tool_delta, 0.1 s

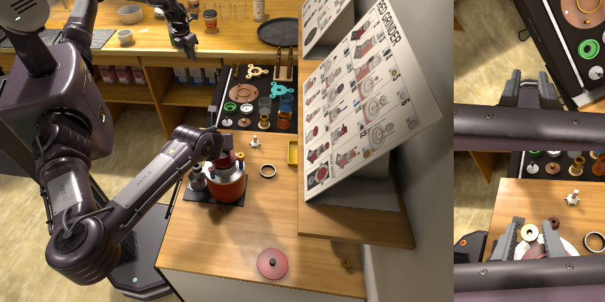R -82 652 605, 0 70 72, 100 0 1, 34. L -206 660 1126, 12 99 12, 73 -1 -69, 23. Base. Camera 856, -6 76 65, 100 7 0

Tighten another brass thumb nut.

R501500501500500500500 L500500500 B500500500
